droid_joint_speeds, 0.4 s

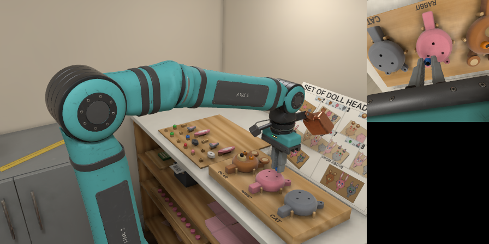R joints -15 -11 117 0 74 5, 519 124 116, 0 0 -100, -17 99 0, 15. Base. Camera -10 -617 666, 28 87 -41, 95 -32 -3

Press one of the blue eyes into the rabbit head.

[0.00, 0.00, 0.00, 0.00, 0.00, 0.00, 0.92, 0.000, 0.000, 0.000]
